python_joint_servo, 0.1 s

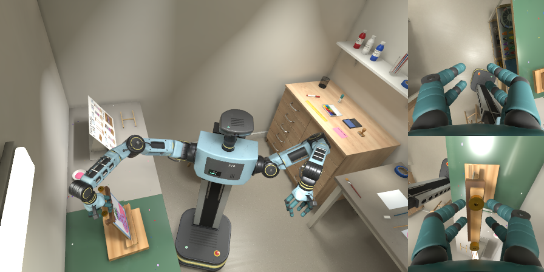R joints -41 126 23 53 132 -104 40, 442 -524 416, -20 19 -96, 52 -81 -27, 35, tips 18 -25 131, 19 26 131, -19 26 131, -19 -25 131. L joints 32 131 3 120 -46 86 -50, 340 336 552, 31 0 -95, 26 -96 9, 36, tips 19 26 131, 19 -26 131, -19 -26 131, -19 26 131. Torso joints 796. Base. Camera 1033 -101 1589, -71 -2 -70, -15 98 12
right.servo_j([-0.715, 2.205, 0.408, 0.918, 2.303, -1.807, 0.697])
right.gripper.move(0.035)
right.move_thumb(0.018, -0.025, 0.131)
right.move_index(0.019, 0.026, 0.131)
right.move_middle(-0.019, 0.026, 0.131)
right.move_ring(-0.019, -0.025, 0.131)
left.servo_j([0.566, 2.281, 0.058, 2.087, -0.800, 1.509, -0.878])
left.gripper.move(0.036)
left.move_thumb(0.019, 0.026, 0.131)
left.move_index(0.019, -0.026, 0.131)
left.move_middle(-0.019, -0.026, 0.131)
left.move_ring(-0.019, 0.026, 0.131)
torso.move(0.796)
base.move(0.000, 0.000, 0.000)

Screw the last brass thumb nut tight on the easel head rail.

right.servo_j([-0.736, 2.170, 0.494, 0.925, 2.220, -1.782, 0.111])
right.move_middle(-0.019, 0.025, 0.131)
left.move_index(0.019, -0.027, 0.131)
left.move_middle(-0.019, -0.026, 0.132)
